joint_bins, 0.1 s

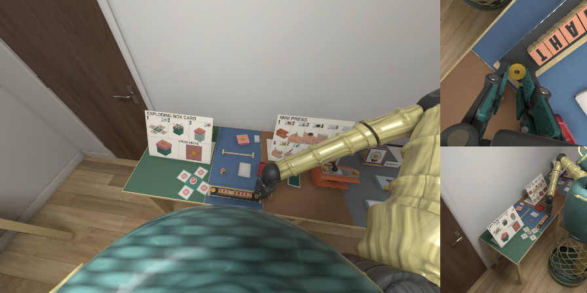R joints 104 46 33 138 -122 -53 -15, 418 -207 50, 0 0 -100, 91 40 0, 22. Torso joints 777. Base. Camera 126 1 819, 62 1 -78, 2 -100 0

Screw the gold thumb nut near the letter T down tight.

121 134 135 130 125 122 167 36 128 128 128 128
